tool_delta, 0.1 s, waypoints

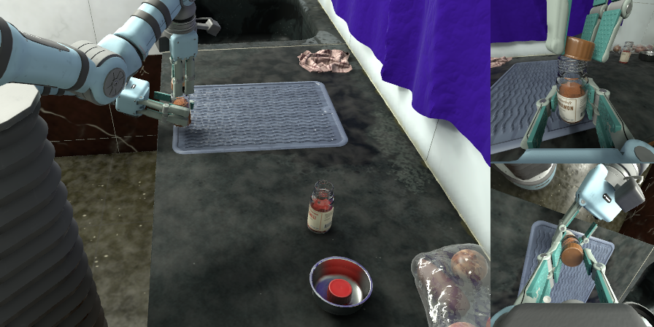R -143 507 939, -10 97 24, -40 -26 88, 37. L -142 586 946, 97 21 -15, -15 0 -99, 41. Camera 647, 0 62 79, 100 0 0

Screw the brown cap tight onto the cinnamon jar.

R502508502504499500463 L500500499500501500490
